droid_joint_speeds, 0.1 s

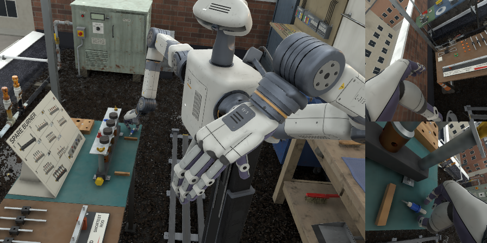R joints -4 91 -74 110 -6 -52 130, 187 -576 866, -21 -17 -96, 72 -69 -4, 16, tips 15 26 124, 15 70 126, 6 43 73, -10 41 64, -21 39 58. L joints 39 125 -13 93 125 -80 -5, 348 535 1495, 0 0 -100, -100 0 0, 96, tips 15 12 123, 21 -106 124, 4 -106 125, -13 -107 122, -28 -104 102. Torso joints 876. Base. Camera 568 869 1832, -36 -78 -52, -93 36 10

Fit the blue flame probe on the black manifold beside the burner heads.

[0.01, 0.07, 0.01, 0.12, 0.02, -0.11, -0.02, 0.85, 0.000, 0.000, 0.000, 0.000, 0.000, 0.000, 0.000, 0.000, 0.000, 0.000, -0.002, 0.009, 0.000, 0.000, 0.000, 0.00, 0.00, -0.01, -0.01, 0.00, 0.00, -0.01, 0.00, 0.000, 0.000, 0.000, 0.000, 0.000, 0.000, 0.000, 0.000, 0.000, 0.000, 0.000, 0.000, 0.000, 0.000, 0.000, 0.000, 0.000, 0.000, 0.00]
